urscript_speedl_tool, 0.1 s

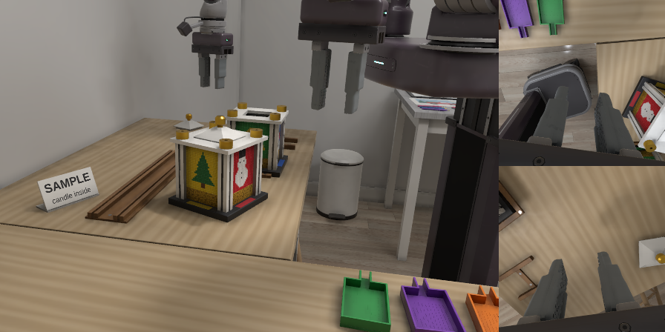R -89 160 1138, 0 100 0, -83 0 55, 36. L 112 97 562, -1 100 0, -90 -1 44, 32. Base. Camera 314, 1 32 95, 100 -3 0

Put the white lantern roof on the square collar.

speedl(in_tool([-0.097, 0.196, 0.093, 0.00, 0.00, 0.00]), a=5) # right
rq_move(156) # right
speedl(in_tool([0.000, 0.000, 0.000, 0.00, 0.00, 0.00]), a=5) # left
rq_move(169) # left
set_base([0.000, 0.000, 0.00])
